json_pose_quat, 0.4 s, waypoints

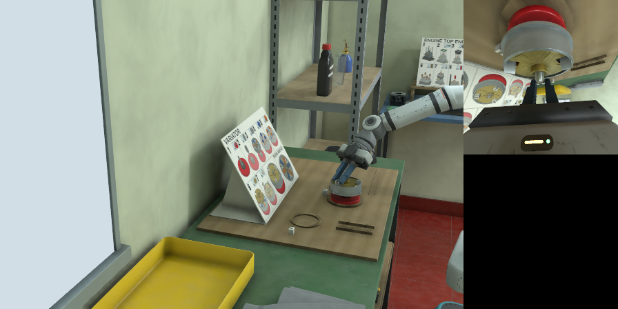R 528 310 101, 26 71 -66, -94 34 0, 16. Base. Camera -25 1949 799, 48 -81 -34, -86 -51 0
{"arm": {"position": [0.528, 0.310, 0.101], "rotation": [0.339, -0.522, 0.746, 0.236], "gripper": 0.016}, "base": [0.000, 0.000, 0.000]}

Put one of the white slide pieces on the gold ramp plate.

{"arm": {"position": [0.528, 0.310, 0.096], "gripper": 0.010}}
